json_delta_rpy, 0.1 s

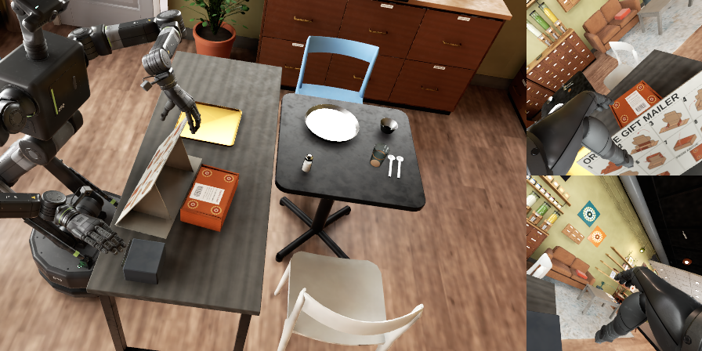R 478 -428 214, 74 -19 -65, 63 -16 76, 96, tips 15 -12 123, 21 106 124, 4 106 126, -12 107 121, -28 104 102. L 478 39 316, -7 -10 -99, -100 4 7, 96, tips 15 12 123, 21 -106 124, 4 -107 125, -13 -107 121, -28 -104 102. Base. Camera 970 -1032 1385, -10 66 -74, 95 29 13

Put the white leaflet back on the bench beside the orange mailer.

{"right": {"position": {"x": -0.4, "y": 0.3, "z": 0.3}}, "left": {"position": {"x": -10.6, "y": 25.0, "z": 3.1}, "rotation": {"roll": 0.3, "pitch": -4.2, "yaw": 2.4}}}
